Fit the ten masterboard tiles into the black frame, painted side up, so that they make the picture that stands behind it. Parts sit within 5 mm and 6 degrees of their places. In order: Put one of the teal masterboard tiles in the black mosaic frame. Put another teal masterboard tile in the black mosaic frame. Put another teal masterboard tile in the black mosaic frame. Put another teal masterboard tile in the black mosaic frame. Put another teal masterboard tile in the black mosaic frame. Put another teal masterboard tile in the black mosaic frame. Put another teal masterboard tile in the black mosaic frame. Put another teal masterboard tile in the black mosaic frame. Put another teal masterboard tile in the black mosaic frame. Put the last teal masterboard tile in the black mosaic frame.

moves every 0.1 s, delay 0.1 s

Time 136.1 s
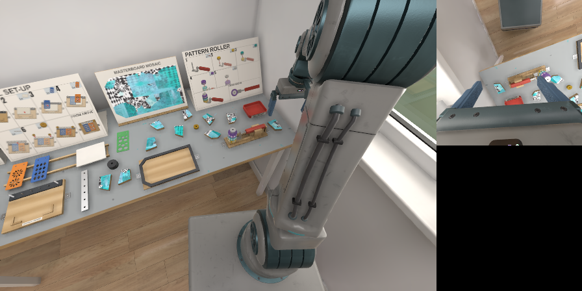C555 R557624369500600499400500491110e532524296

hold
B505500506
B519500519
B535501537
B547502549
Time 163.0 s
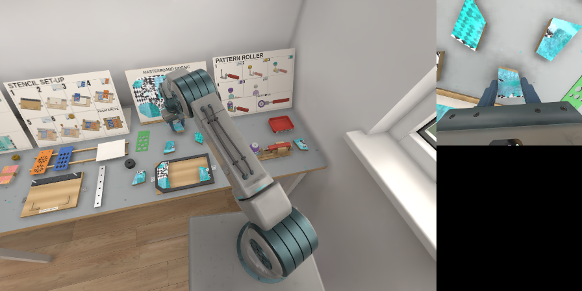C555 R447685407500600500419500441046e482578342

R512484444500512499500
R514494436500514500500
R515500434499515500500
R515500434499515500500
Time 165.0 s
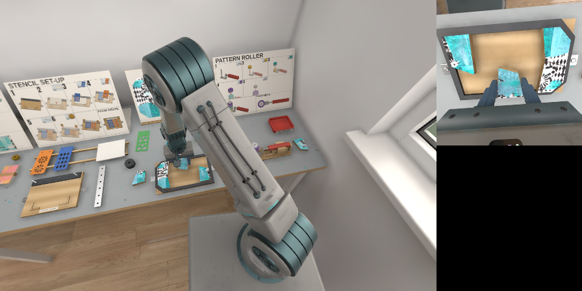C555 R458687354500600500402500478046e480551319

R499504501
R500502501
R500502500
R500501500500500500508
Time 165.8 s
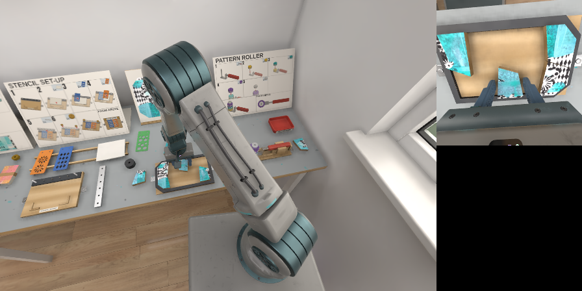C555 R458690355500600500402500478054e479553320

hold
R501485502
R503471507500501500516
R509470523501504500500
R516481541500506500500
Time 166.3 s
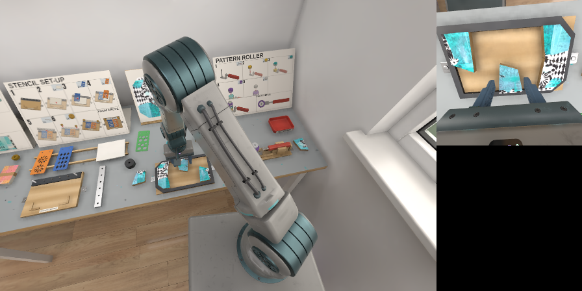C555 R459684356500600500402500478070e481550318

R520492554500507500500
R522497558500508500500
R523500557500508500500
R521501555500508500500e507520526
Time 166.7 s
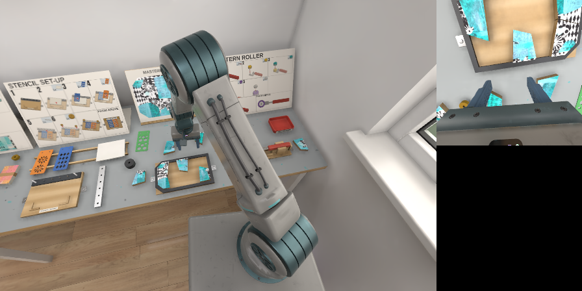C555 R466679374500600500401500488070e486551325

R517505545500506500500
R512507532501505500500
R507506517
hold
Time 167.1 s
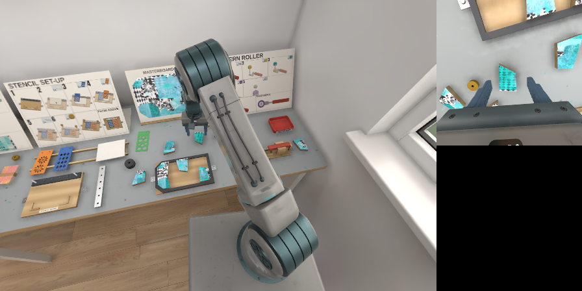C555 R473681393500600499400500497070e489559334

hold
hold
hold
R500510499500501500488
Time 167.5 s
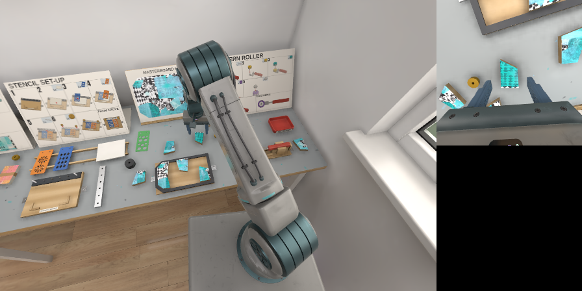C555 R474682394500600500400500498070e489560335

R499519499500502500500
R499524498499503500500
R499520499500503500500
R500513499
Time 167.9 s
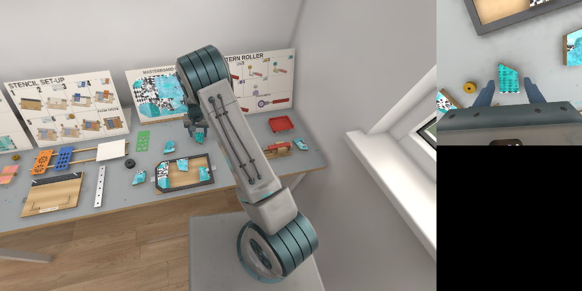C555 R473688394500600500400500500058e488564337

R500505500500501500483
R500501500
R501500500500500500497
hold
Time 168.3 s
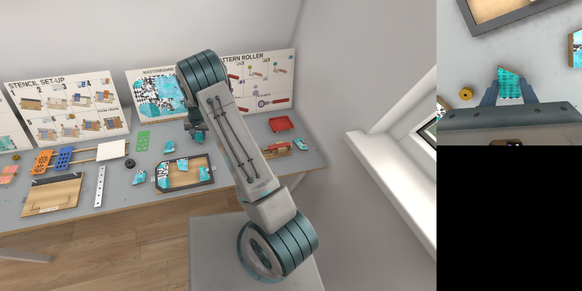C555 R473691394500600500400500502042e487566338

R500500500
R500500500500500501496
R500500500500500500509
R500500500500500500500
hold
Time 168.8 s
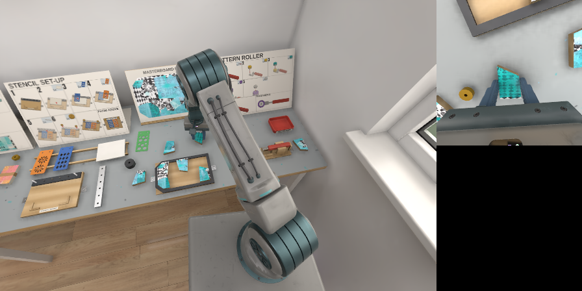C555 R473691394500600500400500502042e488566338

hold
hold
R500485500
R501470497500499500500
R503463483500496500500
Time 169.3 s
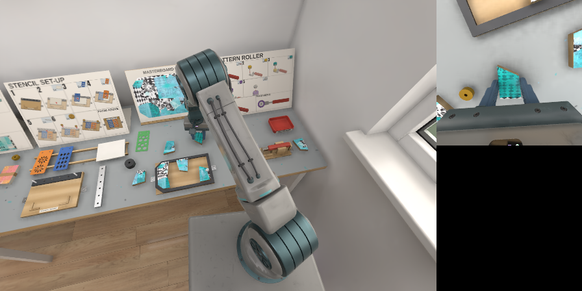C555 R473690394500600500400500502042e488565337

R507470466500492500500
R509482452500489500500
R511493443500487500500
R511502440500486500500
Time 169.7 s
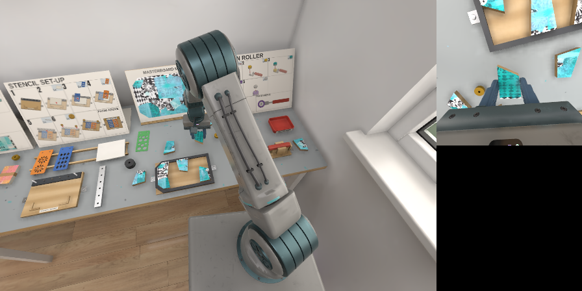C555 R475678382500600500400500492042e492551328

R510507444500486499500
R508515460499490499500
R504521478499495500500
R502517493
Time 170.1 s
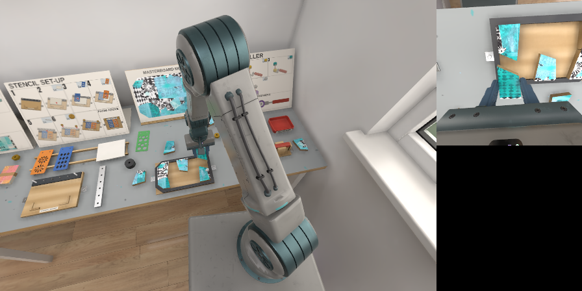C555 R479680361500600501403500475042e494544322

hold
R501500500
R500500500
R500500500
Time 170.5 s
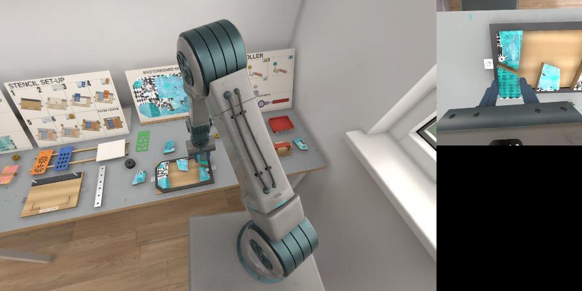C555 R480684359500600500404500473042e493546324

R500503499
R501509499
R500512499
R499508498
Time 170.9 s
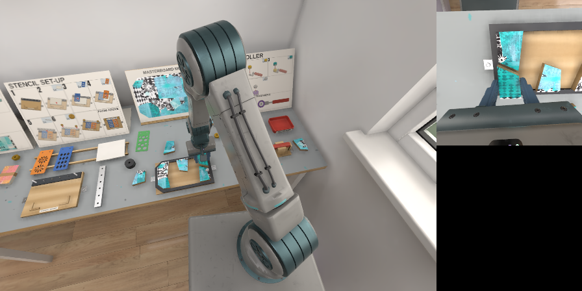C555 R480686359500600500404500473042e493547325

R499503497
R500503498
R500504500
R501503501
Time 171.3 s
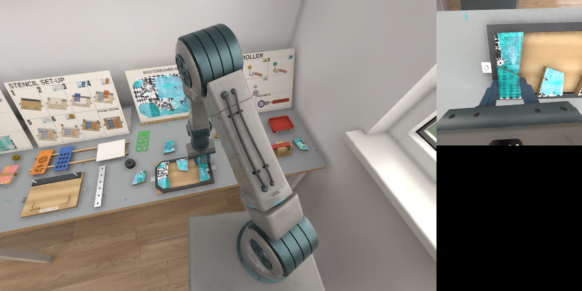C555 R480689358500600500404500473042e492549326

R501502501
R501501501
R500501501500500500510
R500500501500500500507
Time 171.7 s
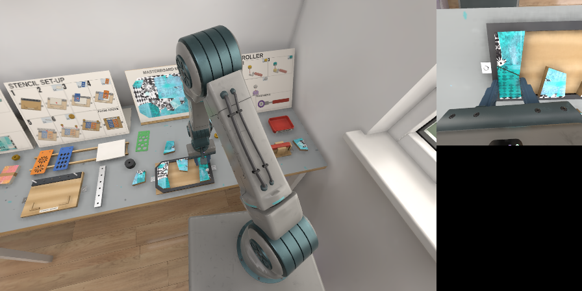C555 R480690358500600500404500473042e492550327

hold
hold
hold
hold
R498485499
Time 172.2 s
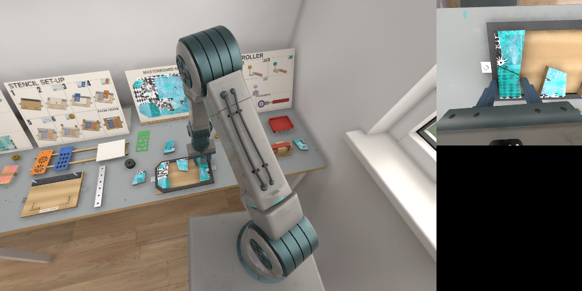C555 R480690358500600500404500473049e492550327

R493472498500501500521
R476471493500502500500
R458481488500503500500
R444492485500504500500
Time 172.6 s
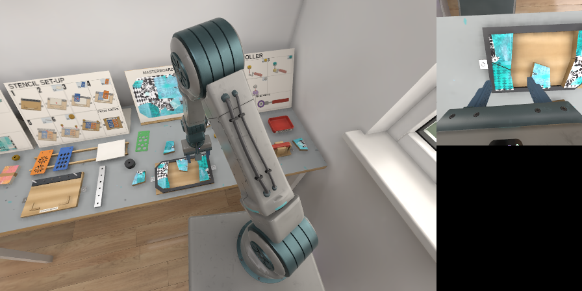C555 R473681357500600500403500475070e491545321

R440497484500505500500
R440500484499506500500
R440500485500505500500
R440500484500505500500
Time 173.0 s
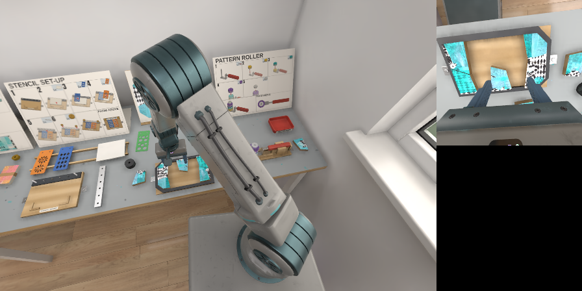C555 R450679351500600500402500482070e479547312

R440500483500505500500
R440500484500505500500e469519479
R443501485500505500500e471520481
R453504487500504501500e476520486
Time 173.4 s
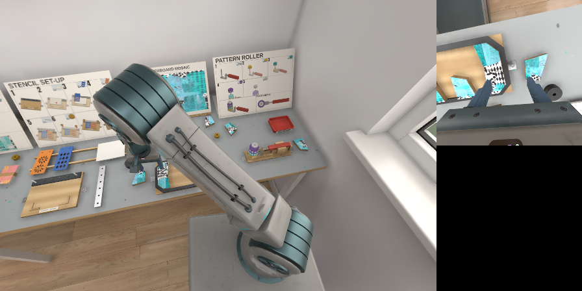C555 R425679344501600500401501489070e466553303

R467508491500503501500e482517493
R483507496
hold
R499500500
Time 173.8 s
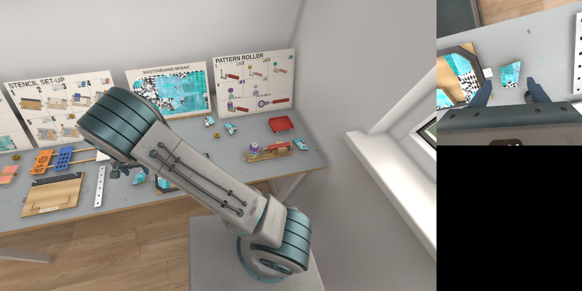C555 R413682341500600500400500493070e458560299

hold
hold
R501509501500501500491
R501517501500502500500
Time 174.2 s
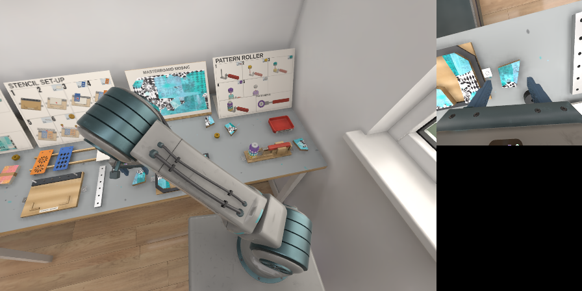C555 R413682341500600500400500493070e458560299

R500522501500502500500
R499519501500502500500
R500512501
R501504500500501500483
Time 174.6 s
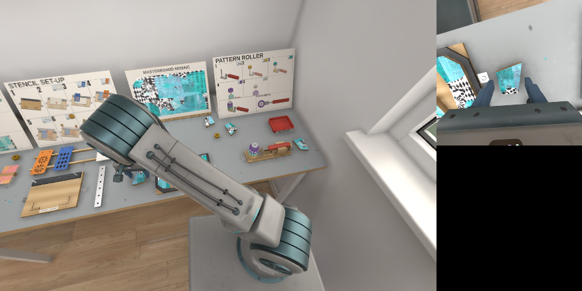C555 R413690342500600500400500496061e455565301

R500500500
R500500500500500500497
hold
hold
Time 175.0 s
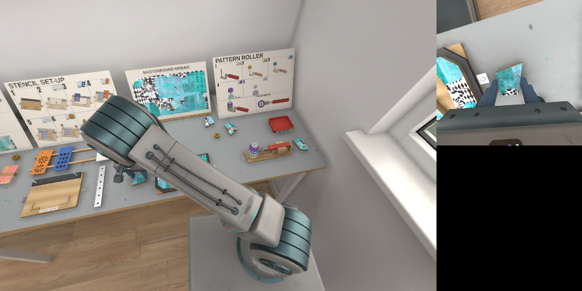C555 R413690342500600500400500496044e455566302

R502483500500500500496
R506467502500499500509
R523463507500498500500
R544474513500497500500
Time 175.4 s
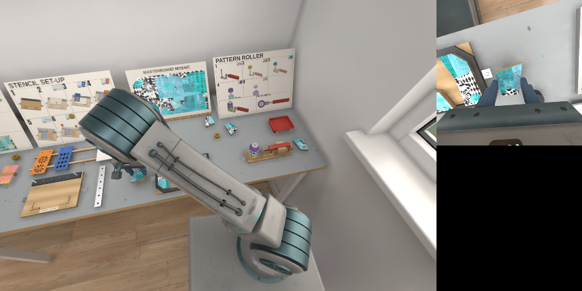C555 R415682342500600500400500495044e458561301

R558487518500495500500
R564494519500494500500
R566499519500494499500
R567500519500495499500
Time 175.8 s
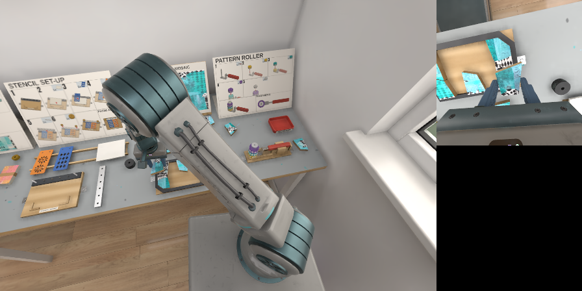C555 R438677349500600500401500488044e470550305

R566501519500495500500
R563504518500495500500
R547513514500496500500
R528521508
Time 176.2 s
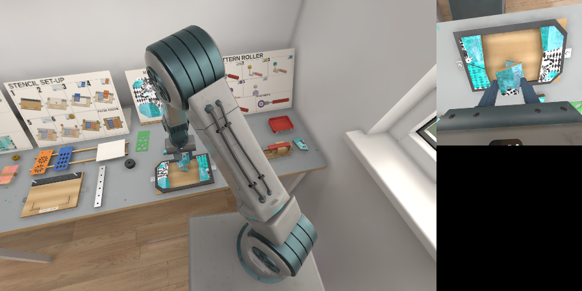C555 R464678356500600500402500481044e484545314

R512517504
R504507501
hold
hold
